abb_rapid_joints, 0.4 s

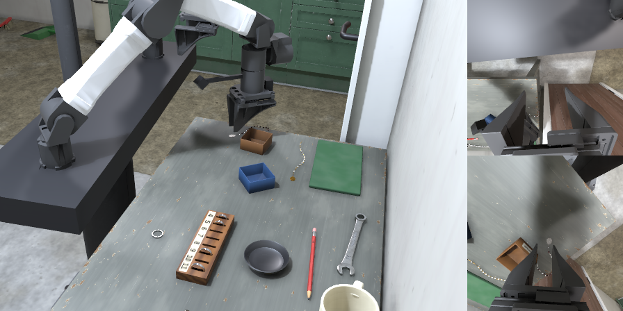R joints 41 49 67 65 92 10, 377 -24 37, 1 -3 -100, -51 86 -3, 28. L joints 44 3 100 77 90 45, 219 99 180, -1 0 -100, 0 100 0, 75. Camera 555 -1053 631, -14 82 -55, 98 19 3
T_ROB_R: MoveAbsJ [40.8,49.1,66.6,64.9,91.9,9.8], vmax, fine, tool0;
T_ROB_R: g_MoveTo 28.5;
T_ROB_L: MoveAbsJ [44.4,3.4,100.3,76.9,89.5,44.6], vmax, fine, tool0;
T_ROB_L: g_MoveTo 75.0;

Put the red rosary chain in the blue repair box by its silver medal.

T_ROB_R: MoveAbsJ [40.8,49.1,66.8,63.5,91.6,9.8], vmax, fine, tool0;
T_ROB_L: MoveAbsJ [44.4,3.4,100.3,76.8,89.5,44.5], vmax, fine, tool0;
